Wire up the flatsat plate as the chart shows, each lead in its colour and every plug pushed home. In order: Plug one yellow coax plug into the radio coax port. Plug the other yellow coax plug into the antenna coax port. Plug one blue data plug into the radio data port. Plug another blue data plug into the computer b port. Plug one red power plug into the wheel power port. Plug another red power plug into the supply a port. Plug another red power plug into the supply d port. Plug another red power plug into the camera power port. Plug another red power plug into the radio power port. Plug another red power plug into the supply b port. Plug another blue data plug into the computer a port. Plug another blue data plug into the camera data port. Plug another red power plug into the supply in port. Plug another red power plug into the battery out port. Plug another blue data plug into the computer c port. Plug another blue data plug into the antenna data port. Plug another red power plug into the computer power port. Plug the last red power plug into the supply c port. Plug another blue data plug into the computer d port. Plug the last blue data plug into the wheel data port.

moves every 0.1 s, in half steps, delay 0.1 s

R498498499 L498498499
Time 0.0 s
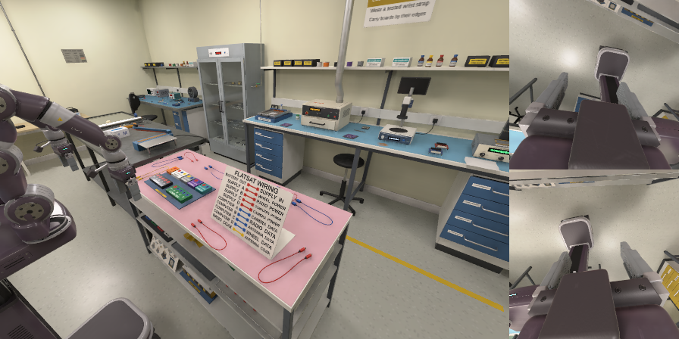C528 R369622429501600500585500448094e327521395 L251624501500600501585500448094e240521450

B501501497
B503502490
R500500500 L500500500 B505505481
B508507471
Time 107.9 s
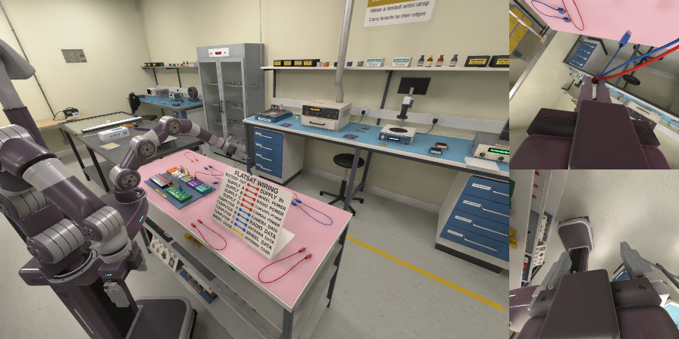C528 R409643344500600499499499400094e357542362 L483641550584554500478536591011e392574507

L528576477519520502500
L528576477521522501500
L525574476521522501500
L525570476520522499500
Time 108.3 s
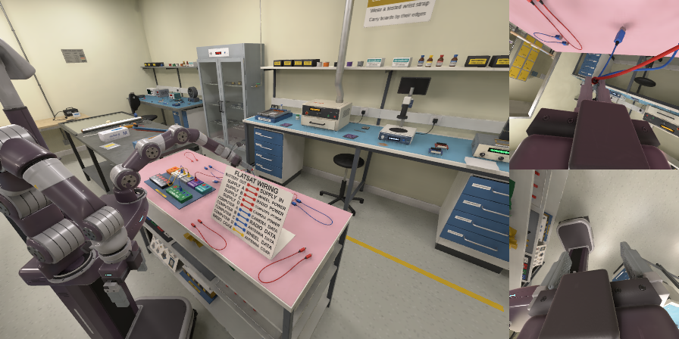C528 R409643344500600499500499400094e357542362 L490658545582556494492522597011e399586509

L523566474520520497500
L519562475520520497500
L515558476518518500500
L512552479516516498500
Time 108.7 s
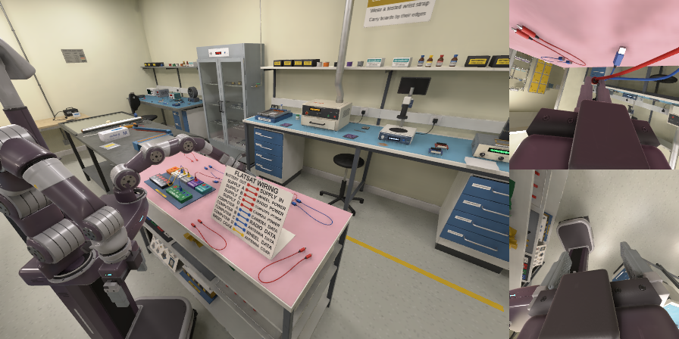C528 R409643344500600499499499400094e357542362 L495672540581557489508508599011e404598510

L507544484512512497500
L502536491508506498500
L499530496
L497530497
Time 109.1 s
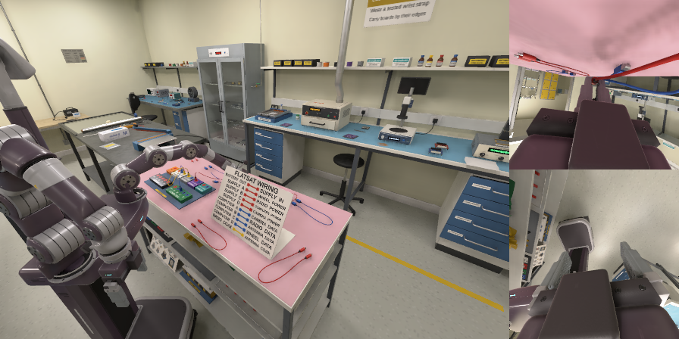C528 R409643344500600499499499400094e357542362 L497682538581557488515500599011e406607509

L497528497
L498526499
L498518499
L498510499500500500517
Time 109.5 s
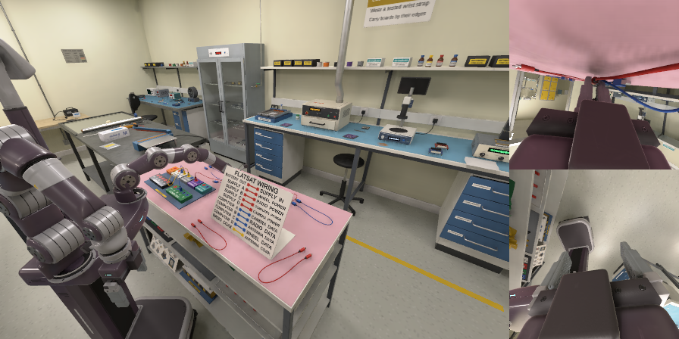C528 R409643344500600499499499400094e357542362 L496688538581558488515500599011e407613510

L498504499
hold
hold
hold
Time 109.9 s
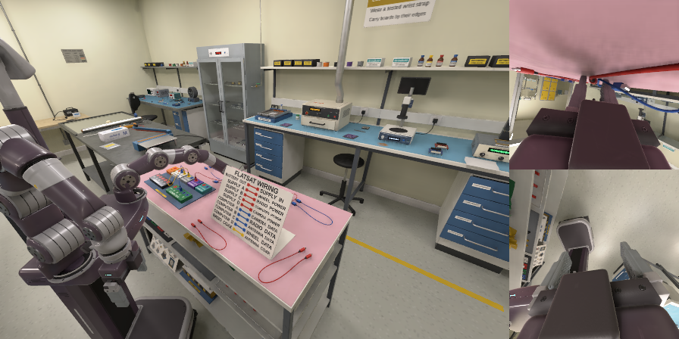C528 R409643344500600499499499400094e357542362 L496689538581558488515500599028e407614510

L498494499
hold
L498494499
L500494498
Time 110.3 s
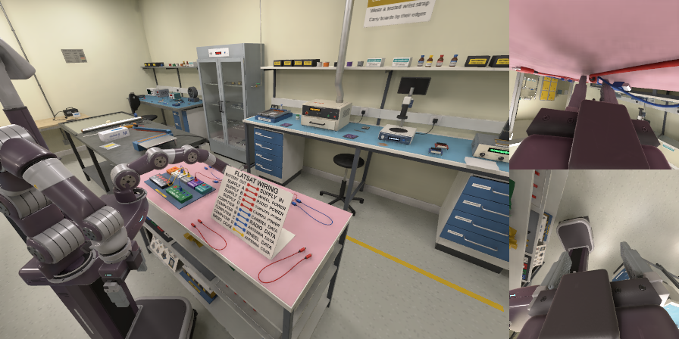C528 R409643344500600499499499400094e357542362 L496689538581558488515500599028e407614510

hold
hold
hold
hold
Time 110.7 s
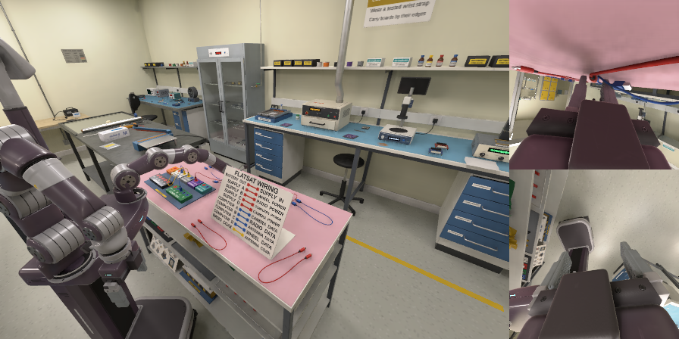C528 R409643344500600499499499400094e357542362 L497689538581558488515500599028e407614510

hold
L497496497
hold
L498496499
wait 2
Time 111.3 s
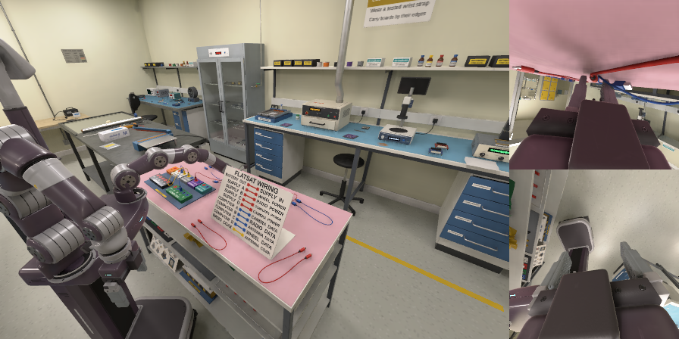C528 R409643344500600499499499400094e357542362 L497688538581558488515500599028e407613510

hold
hold
hold
L497496495
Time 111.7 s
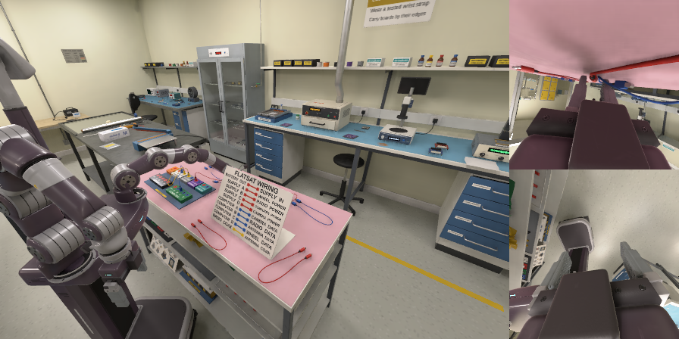C528 R409643344500600499499499400094e357542362 L496688538581558488515500599028e407613510

L496494491
L496494482
L496494472
L492496467
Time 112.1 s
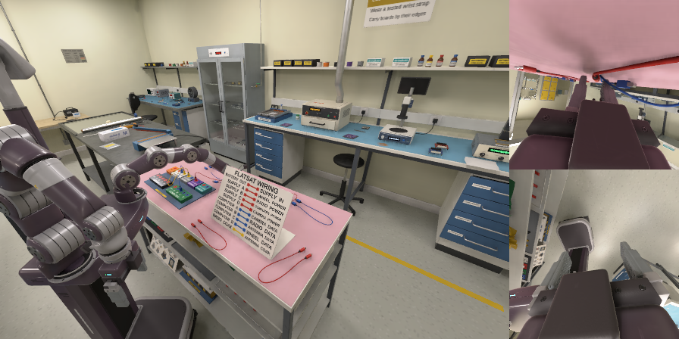C528 R409643344500600499499499400094e357542362 L496688536581558488515500599028e407612509

L493498469
L495500479
L498496492
L499482504
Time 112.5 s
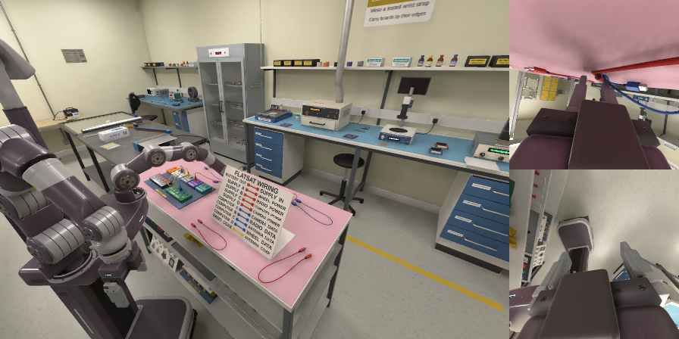C528 R409643344500600499499499400094e357542362 L495688530581557488514500599028e407609506

L500470510
L500474508
hold
hold
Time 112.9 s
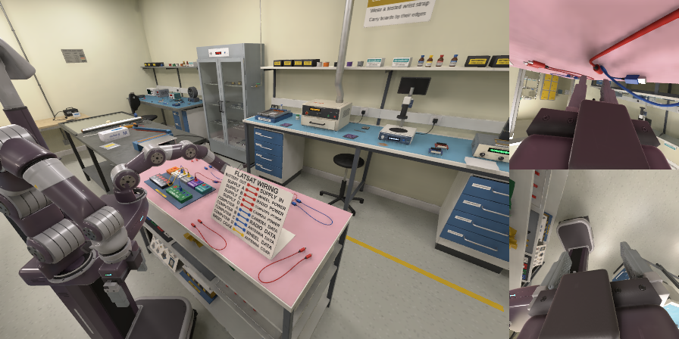C528 R409643344500600499499499400094e357542362 L496684532581558488515500599028e407606507

hold
L488498494500500500490
L478498493
L467500491
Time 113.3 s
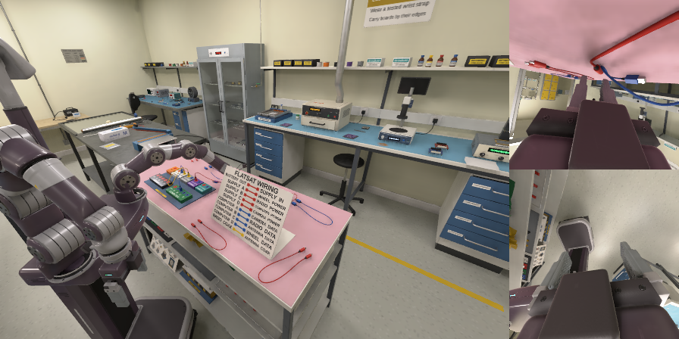C528 R409643344500600499499499400094e357542362 L494684532581558488515500599018e406605507

L460504489
L467512491
L480518494
L491520496
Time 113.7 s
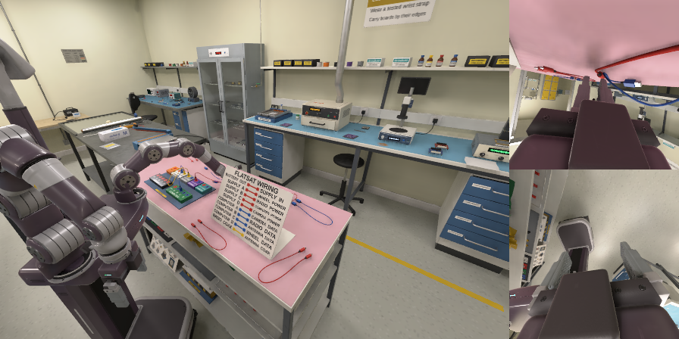C528 R409643344500600499499499400094e357542362 L488686530581558488514500599018e404603507

L497518497
L498512499
L498504499
L498502500
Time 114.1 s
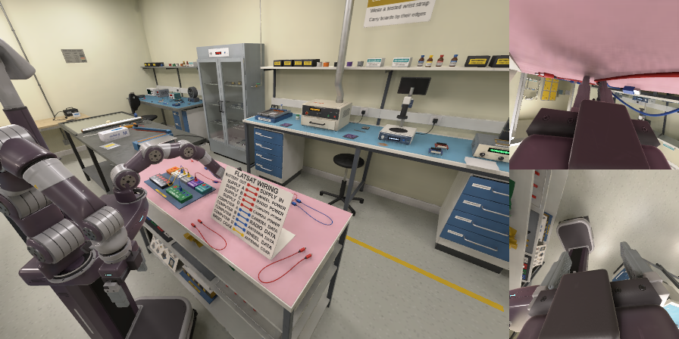C528 R409643344500600499499499400094e357542362 L487690530581558488515500599018e404606507

hold
hold
L498500499
L498498499500500500482
hold
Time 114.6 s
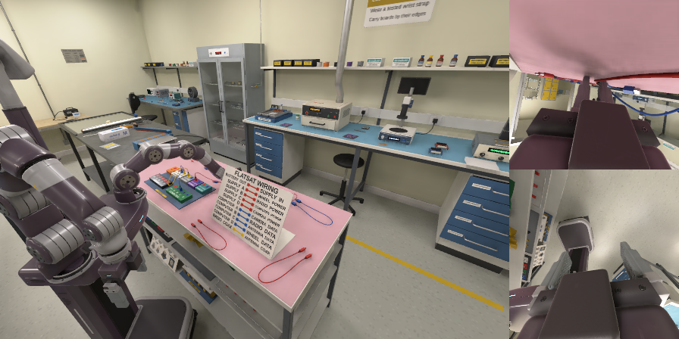C528 R409643344500600500499500400094e357542362 L487690530581557488515500599018e404606507

hold
hold
L497496497
L486496491
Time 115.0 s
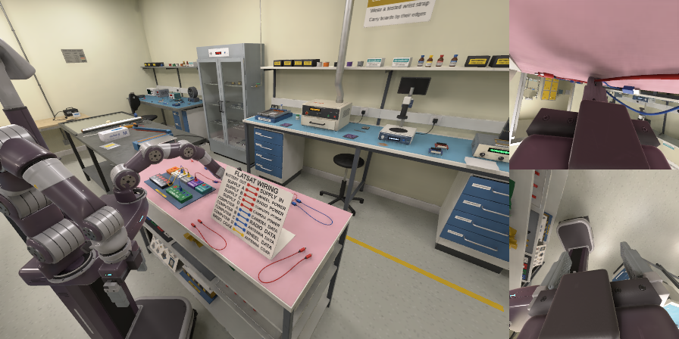C528 R409643344500600499500499400094e357542362 L487690530581557488515500599002e404606507

L472494486
L456494479
L451494476
L458498479
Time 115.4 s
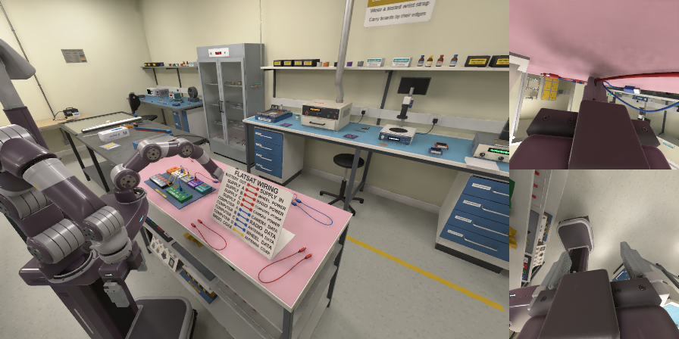C528 R409643344500600499499499400094e357542362 L482689527581557488514500599002e402602507

L472500486500500500529
L486498493
hold
hold
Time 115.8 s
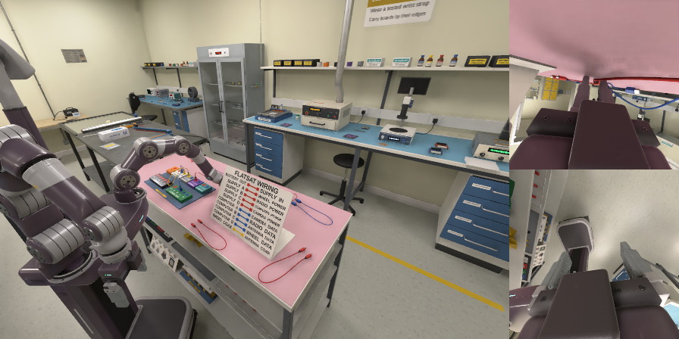C528 R409643344500600499499499400094e357542362 L476689524581557488514500599031e399599506

L500496498500500500507
L508478498
L518460498500500500504
L525458500
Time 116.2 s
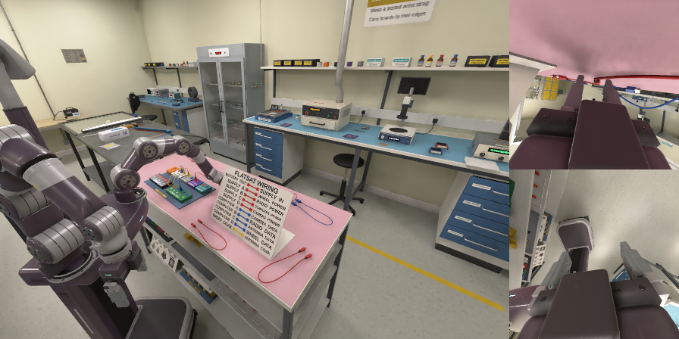C528 R409643344500600499499499400094e357542362 L477688524581557488514500599038e399598505

L524466505
L515480505
hold
hold
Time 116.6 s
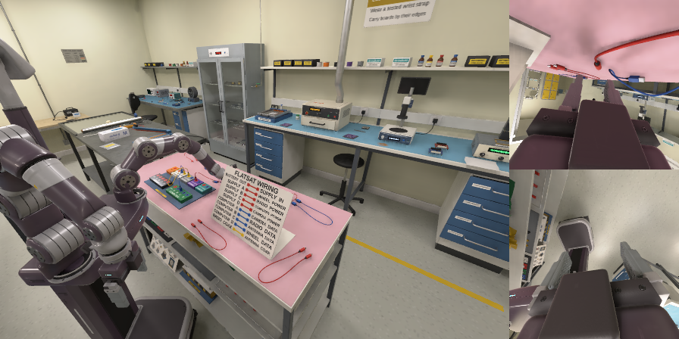C528 R409643344500600499499499400094e357542362 L481681525581558488514500599042e400595504

hold
L506504499500484500482e509500488
L515514501502468500500
L517526502502464500500
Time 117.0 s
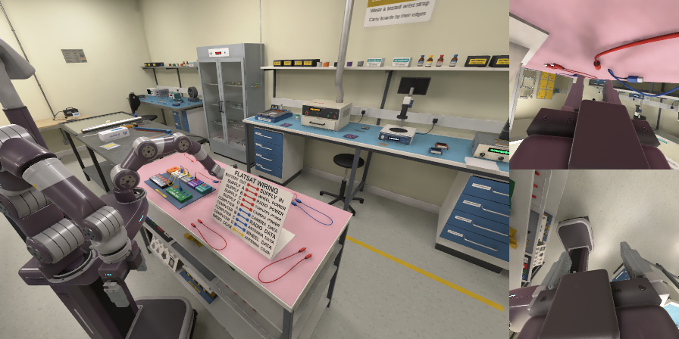C528 R409643344500600499499499400094e357542362 L483682525582557494507500600024e401595503

L513534501500468500500
L506532499500480500500
L500522500
L498514500
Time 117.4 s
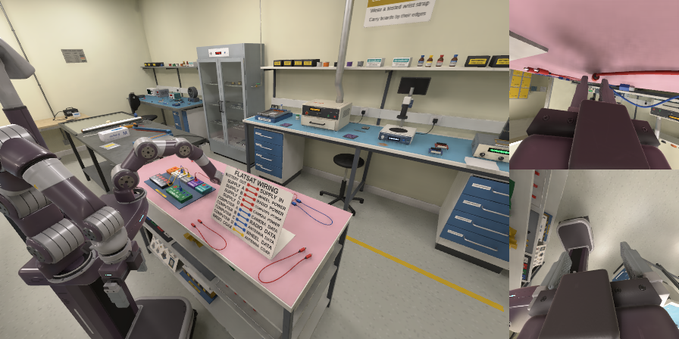C528 R409643344500600499500499400094e357542362 L485689525582557509489500599024e404599498

L498508500
hold
hold
hold
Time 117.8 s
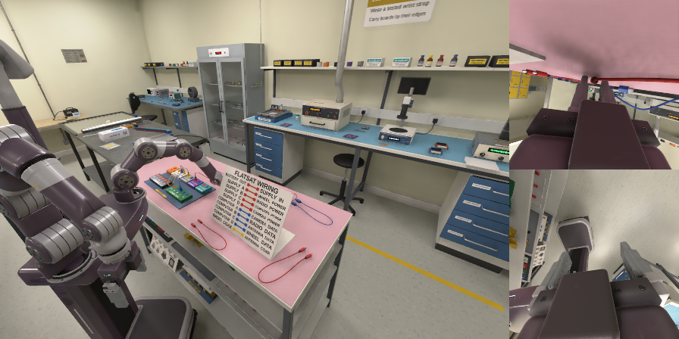C528 R409643343500600500499500400094e357542362 L485690526582557510488500599024e404601498

L495500497
L493498497
L493496497
L493496497500500500476
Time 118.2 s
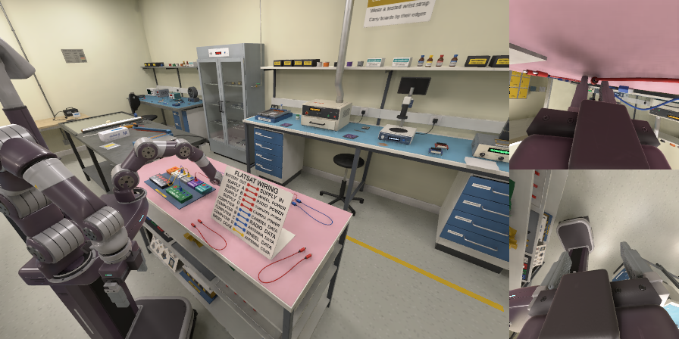C528 R409643344500600499499499400094e357542362 L485690526582557509489500599024e404601498

hold
hold
hold
L500496500
L500486500
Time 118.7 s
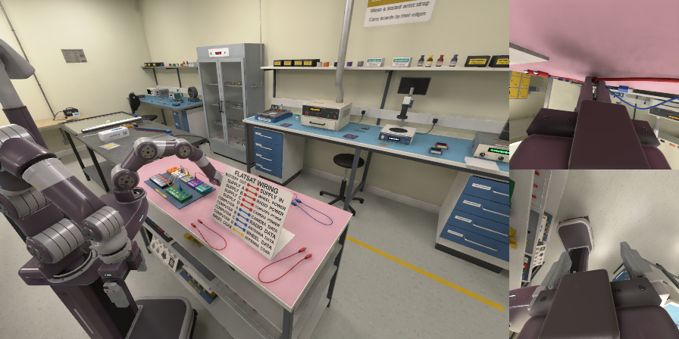C528 R409643344500600499499499400094e357542362 L485690525582557509488500599011e404600498

L498474499
L492454500498498500500
L484438504492494502500
L467432510480486503500
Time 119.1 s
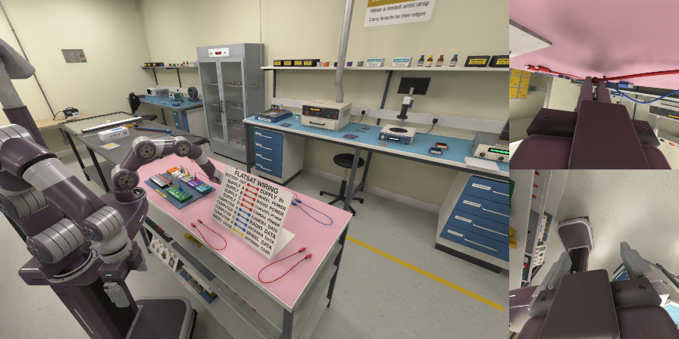C528 R409643344500600499499499400094e357542362 L484685526581557510488500599011e403596497

L446432515469478501500
L429434521459470501500
L419436525455464502500
L416436526453462501500
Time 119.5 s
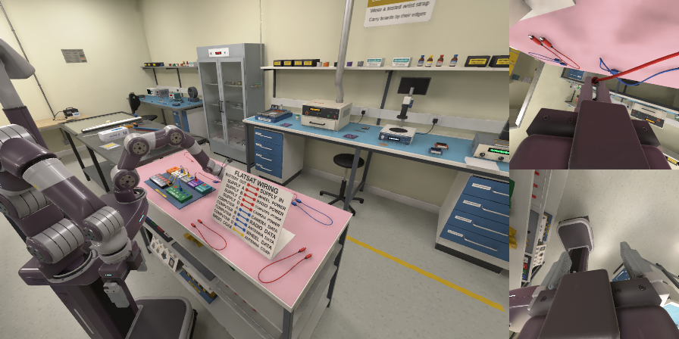C528 R409643344500600499499499400094e357542362 L474671529579560510473520594011e395581498

L414438526454460498500
L410448527454458498500
L406460528452454499500
L402476531451452501500
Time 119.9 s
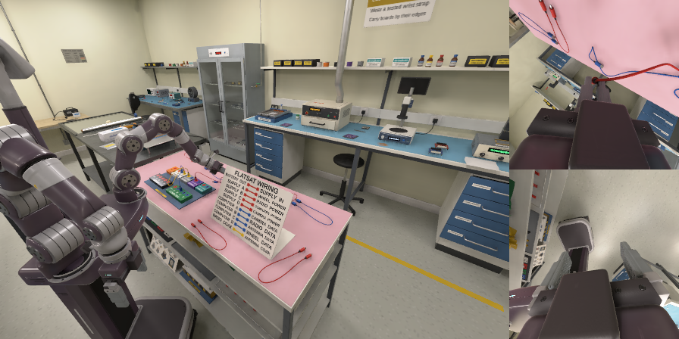C528 R409643344500600499499499400094e357542362 L455658535577563513449549571011e383566498

L399490532451450501500
L395498533451448499500
L393500533451446499500
L393500533452444499500
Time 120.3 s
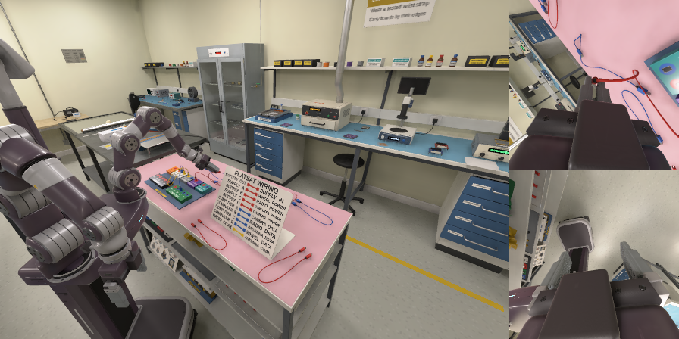C528 R409643344500600500499500400094e357542362 L434656542572567516431567527011e372559500

L393500533454442496500
L395500533454440496500
L395500534455440494500
L395502534457438493500
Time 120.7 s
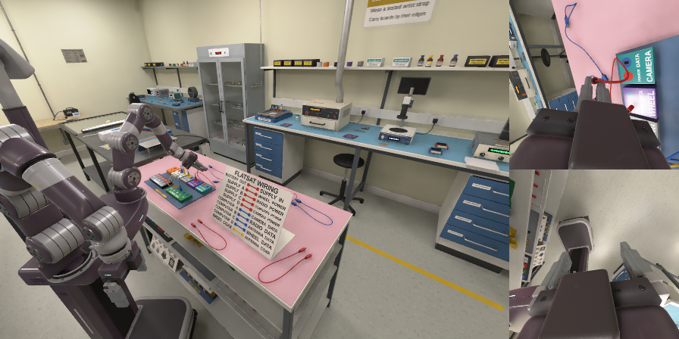C528 R409643344500600500499500400094e357542362 L411656549566572521433570474011e361555503

L393502533459438491500
L393500533461438491500
L395500534463438490500
L395500534464438488500
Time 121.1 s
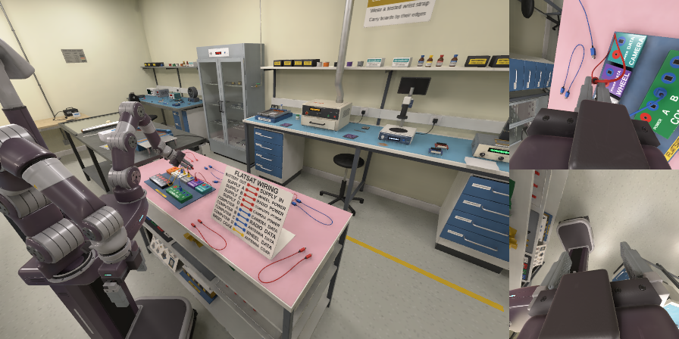C528 R409643344500600500499500400094e357542362 L389656556561574528460559429011e350554505

L393500535466438487500
L393502535468438487500
L393502535471438488500
L393506535471440488500
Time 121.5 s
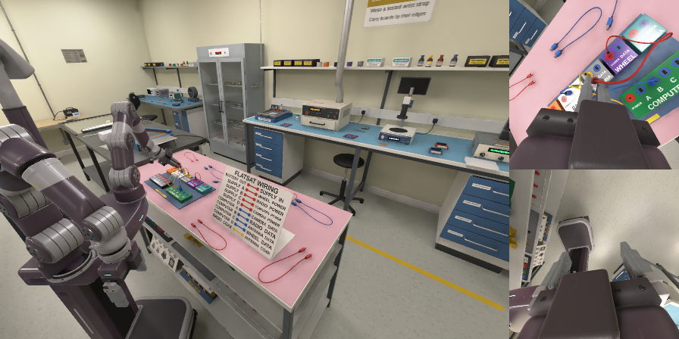C528 R409643344500600500499500400094e357542362 L366656564554576535503540408011e340554507

L395512533470442486500
L395516534472442486500
L395518534474444485500
L402522531476448487500
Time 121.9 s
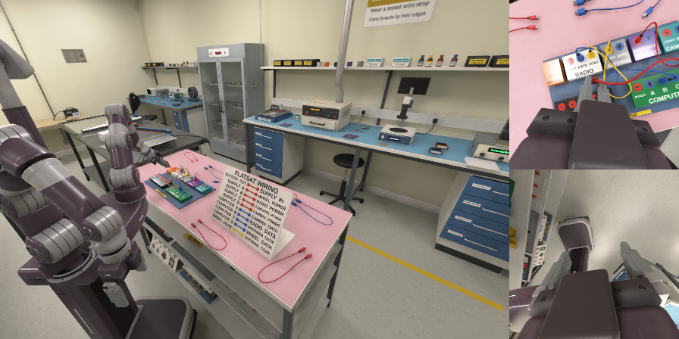C528 R408643344500600500499500400094e357542362 L344659571547579539545517412011e330558510

L412528527481454490500
L439540518488466494500
L463548510493480497500
L484546504498490499500
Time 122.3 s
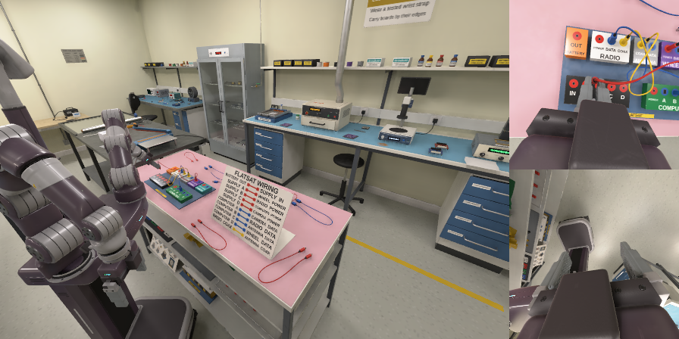C528 R408642344500600500499500400094e357542362 L326665577541581542571501429011e321564514

L494536499
L500520498
L501508498
hold
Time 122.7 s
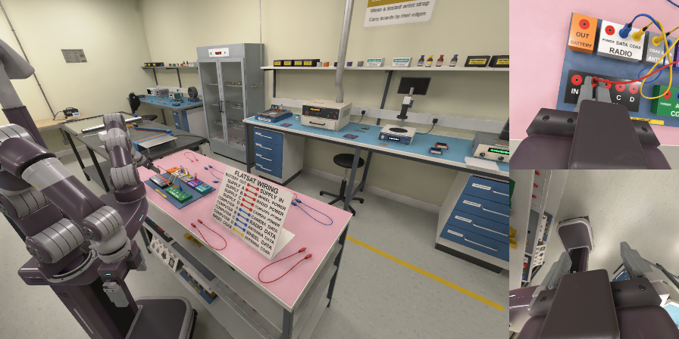C528 R408642344500600499499499400094e357542362 L323673578539581543574500433011e318570517

hold
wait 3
L503498497
hold
hold
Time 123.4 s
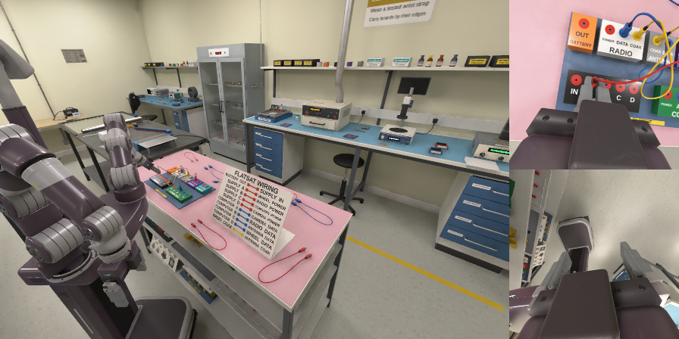C528 R408642344500600499499499400094e357542362 L324674577539581543574500433011e318570517

hold
L500508498
L498518499
L500522498
L501518498
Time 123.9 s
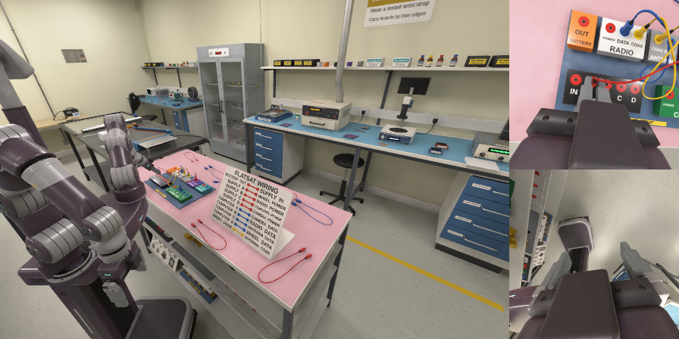C528 R408643344500600499499499400094e357542362 L324676577539581543574500433011e318572518

L501512498
L500508498
L500508498
L501510498
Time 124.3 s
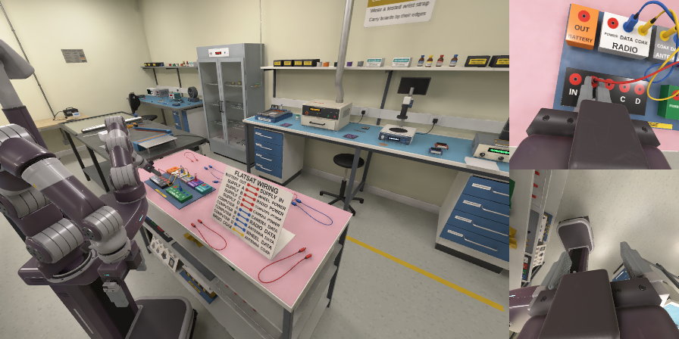C528 R408642344500600499499499400094e357542362 L323679578539581543574500433011e317574520

L501508498
hold
hold
L501508498
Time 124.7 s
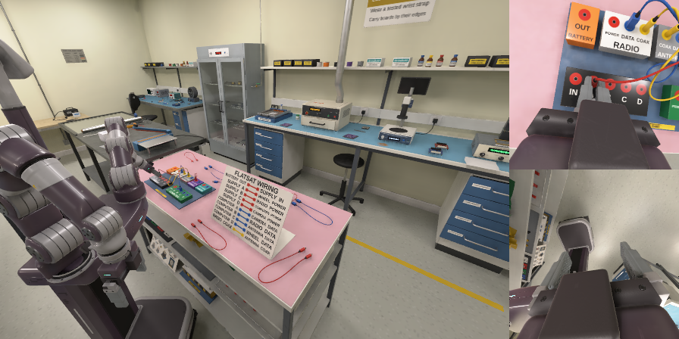C528 R408643344500600499499500400094e357542362 L323680578540581543574500433011e317575520

L501514498
L501518498
L501518498
L501514498
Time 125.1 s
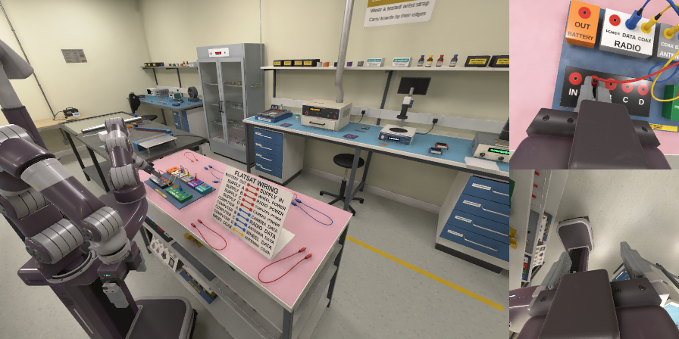C528 R408643343500600500499500400094e357542362 L323682578540581544574500433011e316576521

hold
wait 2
L501508498
L501504498497500503514
L501502498497500503513
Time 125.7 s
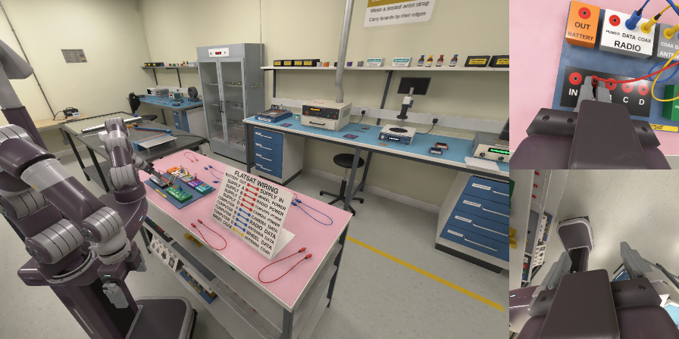C528 R408643343500600500499500400094e357542362 L323682578540580544574500433011e316576521

hold
hold
L501494496
L498488492
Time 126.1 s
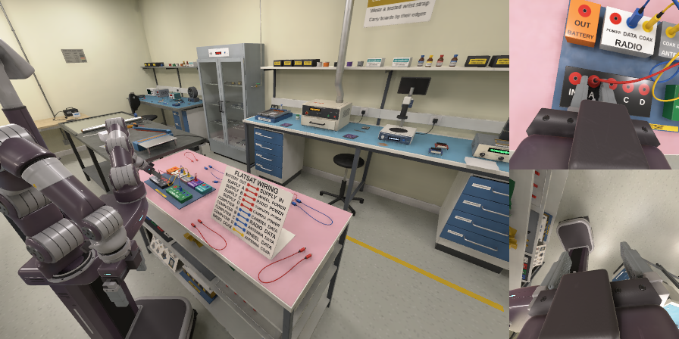C528 R408642344500600499500499400094e357542362 L323682578539581543574500433024e316576521

L491478488
L483462481
L477450472
L474442467
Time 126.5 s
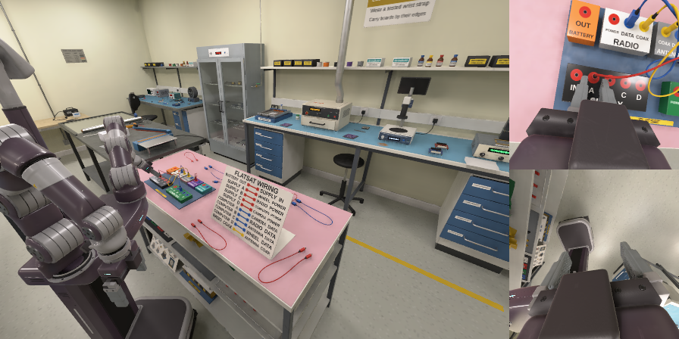C528 R408642344500600499499499400094e357542362 L321678575539581543574500433024e316572518

L473440465498500499500
L474444467493500497500
L479450470484500493500
L488464474468502487500
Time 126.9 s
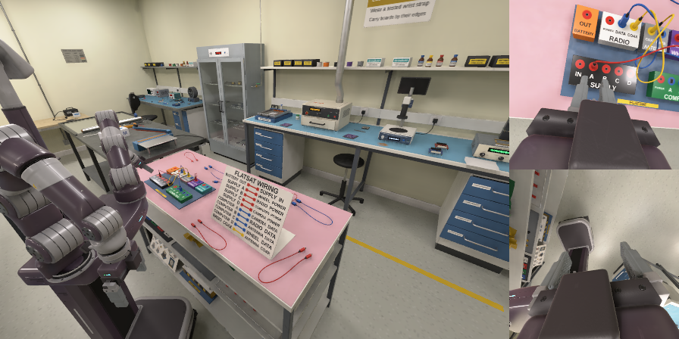C528 R408643344500600499499499400094e357542362 L315666568539582542574499433024e315564509

L495480479453502482500
L498494484453502484500
L502498489464500488500
L503500493480500494500
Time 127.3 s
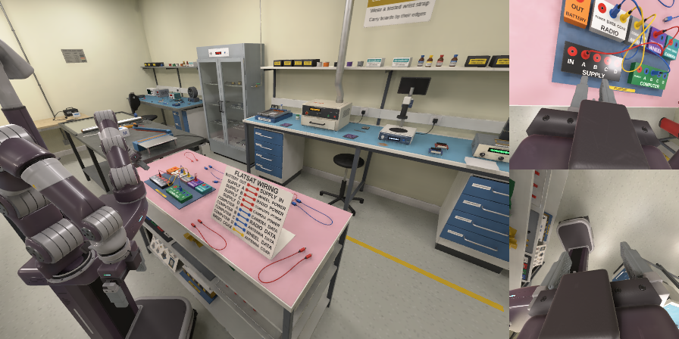C528 R408642344500600500499500400094e357542362 L313661564548586518572473436024e313565511

hold
hold
hold
B500499499
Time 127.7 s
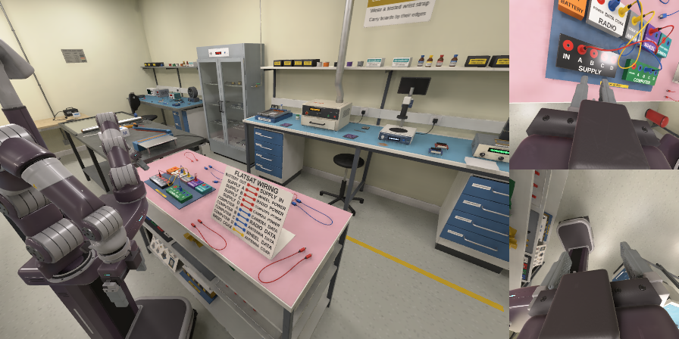C528 R408642344500600499499499400094e357542362 L314661563550586511572466439024e313567513

B495495493
B486487482
B475477469
B466469459
